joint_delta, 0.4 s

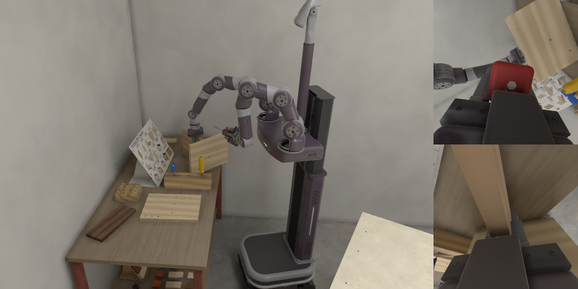R joints 26 58 18 73 4 34 30, 471 -383 886, -4 6 -100, -87 -50 0, 22. L joints -21 23 42 122 -56 -80 -134, 312 -102 1088, 20 -95 -25, 55 32 -77, 46. Torso joints 813. Base. Camera 681 1607 1908, -15 -88 -45, -99 17 0

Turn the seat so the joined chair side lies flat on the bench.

R517491505510498495483478 L503501500500497499500490 B509509500
